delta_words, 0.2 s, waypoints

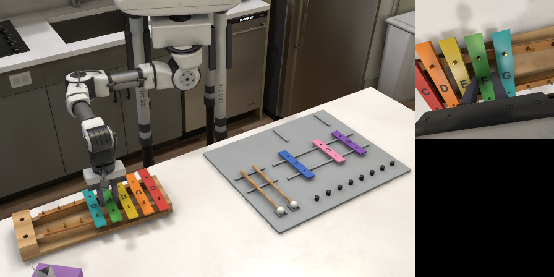R -294 976 1035, 0 100 -1, -90 -1 -43, 29. Base. Camera 1041, 0 59 81, 100 0 0

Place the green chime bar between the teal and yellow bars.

R down 4 away 1 tipaway 0 close 10 B500500500
